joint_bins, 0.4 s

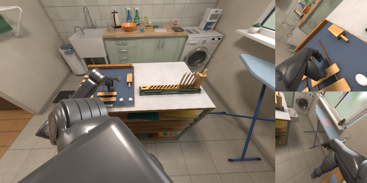R joints 3 81 46 119 89 -103 23, 315 -439 1194, 0 0 -100, 100 0 0, 96, tips 15 -12 123, 21 106 124, 4 106 125, -13 107 122, -28 104 102. L joints -36 36 51 131 29 -88 37, 215 554 913, -5 6 -100, -65 -76 -1, 39, tips 15 -20 124, 23 -74 125, 7 -74 126, -10 -40 66, -22 -40 59. Torso joints 324. Base. Head 48 48. Camera 50 58 1413, 44 50 -75, 74 -67 -1

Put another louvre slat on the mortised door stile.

128 128 128 128 128 128 128 255 128 128 128 128 128 128 128 128 128 128 128 128 128 128 128 121 117 129 135 123 132 126 104 128 128 128 128 128 128 128 128 128 128 128 128 128 128 128 128 128 128 128 128 128
